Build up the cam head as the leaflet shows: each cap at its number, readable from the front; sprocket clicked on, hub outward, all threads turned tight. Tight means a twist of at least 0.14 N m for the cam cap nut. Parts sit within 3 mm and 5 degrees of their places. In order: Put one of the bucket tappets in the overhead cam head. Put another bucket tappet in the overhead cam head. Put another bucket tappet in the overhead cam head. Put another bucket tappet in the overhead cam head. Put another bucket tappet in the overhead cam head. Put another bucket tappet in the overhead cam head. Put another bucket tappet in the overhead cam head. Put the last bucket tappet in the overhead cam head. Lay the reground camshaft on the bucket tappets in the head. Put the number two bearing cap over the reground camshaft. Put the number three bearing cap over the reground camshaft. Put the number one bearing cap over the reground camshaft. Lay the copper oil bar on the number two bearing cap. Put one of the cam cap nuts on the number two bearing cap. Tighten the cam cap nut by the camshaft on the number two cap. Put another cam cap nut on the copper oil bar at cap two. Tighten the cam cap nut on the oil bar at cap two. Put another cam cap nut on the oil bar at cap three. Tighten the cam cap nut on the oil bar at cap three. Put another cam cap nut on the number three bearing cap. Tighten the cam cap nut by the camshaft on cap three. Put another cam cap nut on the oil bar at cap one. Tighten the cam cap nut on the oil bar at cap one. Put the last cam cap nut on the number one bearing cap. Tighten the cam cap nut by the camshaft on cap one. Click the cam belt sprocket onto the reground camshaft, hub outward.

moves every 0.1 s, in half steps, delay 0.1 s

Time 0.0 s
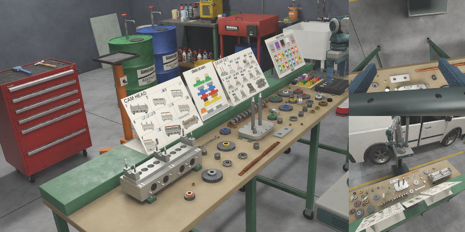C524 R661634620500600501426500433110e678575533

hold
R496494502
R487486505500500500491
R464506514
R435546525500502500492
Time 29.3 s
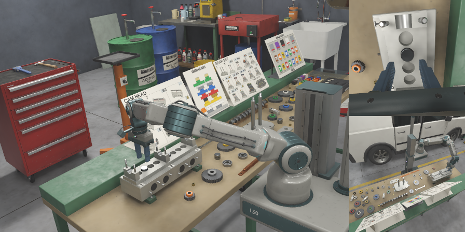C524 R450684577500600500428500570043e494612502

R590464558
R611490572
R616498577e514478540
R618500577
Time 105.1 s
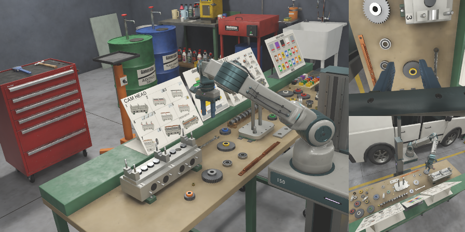C524 R528669632500600499428500570043e539596547

R532494522
hold
R500500500
hold
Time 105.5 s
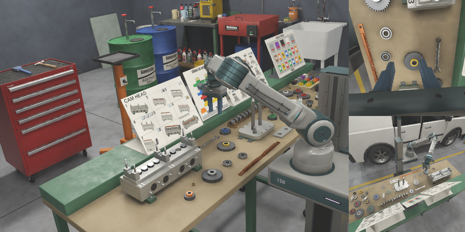C524 R532668635500600500428500570043e540595549

hold
B495500500
B485500500
B474500500
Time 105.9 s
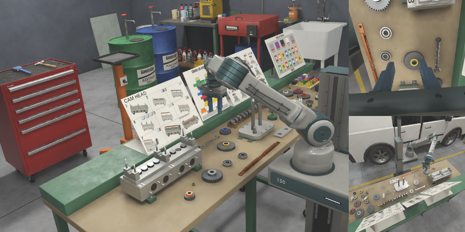C524 R533669636501600500428501570043e541595551

B464500499
B455500499
B446500499
B439500499
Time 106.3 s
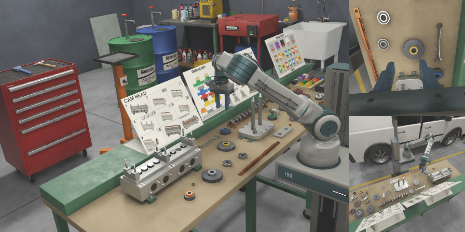C524 R546668649501600500429501570043e554595564

B434500499
B431500499
B430500499
B430500499
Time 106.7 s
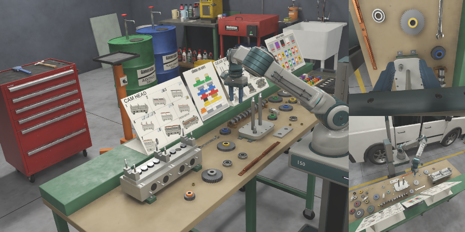C524 R566668670500600500429501570043e574595584

B431500499
B435500499
B440500499
B447500499
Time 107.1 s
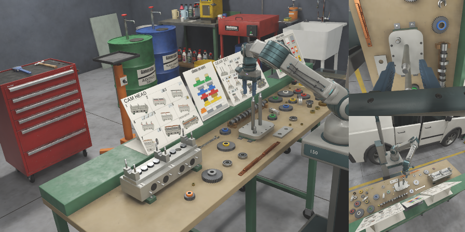C524 R586668689500600500429501570043e593595603

B454500499
B464500500
B474500500
B485500500
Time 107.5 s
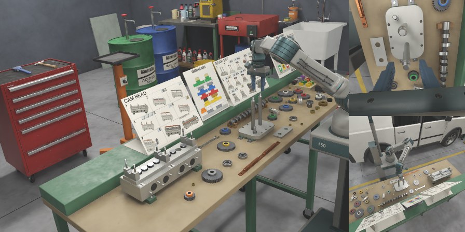C524 R598668701500600499429501570043e605595614

hold
hold
hold
hold
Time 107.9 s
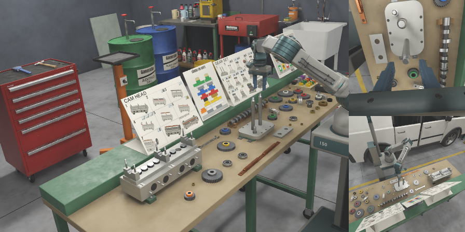C524 R598668701500600500429501570043e606595615

hold
R519506512
R543516529
R575530550
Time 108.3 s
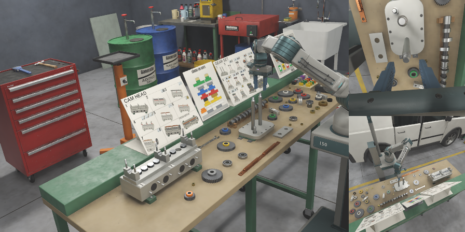C524 R602670704501600500429501570043e606595618

R597542567e506506575
R607550572e506512589
R609552572e510516594
R607552570e516518596
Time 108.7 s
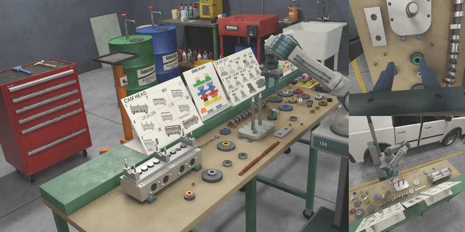C524 R623680718500600499429501570043e608596636

R605554570e522522599
R603552569502500500500e528526600
R603552569e533532600
R603550567e539536601
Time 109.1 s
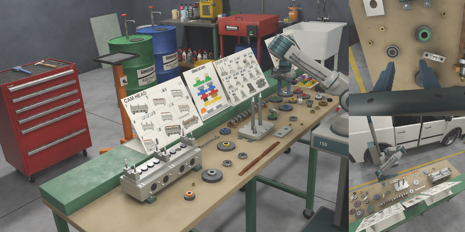C524 R645691733500600499429501570043e613602657

R603550567e546538599
R603550569e554540596
R603552569e562546595
R603552567e565552589
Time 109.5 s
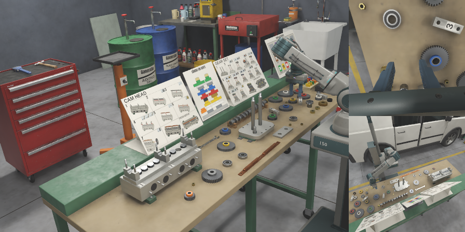C524 R666702747500600499429501570043e624611678

R603550567e571554584
R603552567e580558581
R598552565e579560571
R570548546
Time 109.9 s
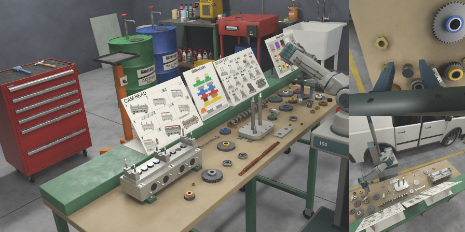C524 R688713761500600499429501571043e640623695

R538538524
R511520509
hold
hold
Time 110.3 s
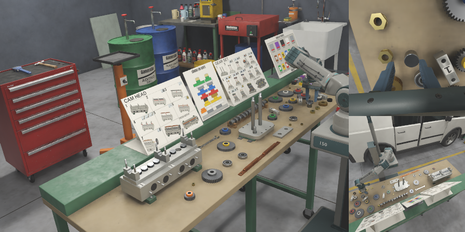C524 R693718765500600500429500571043e645627698

R500500500
R500502502
R495512506
R489524511
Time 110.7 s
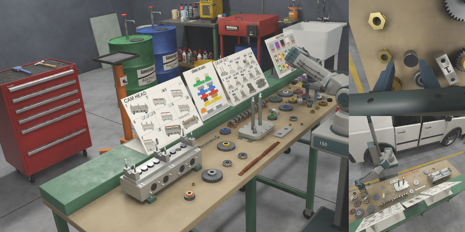C524 R692719765500600500429500570043e645628699

R491530509
R496528504
R500516500
hold
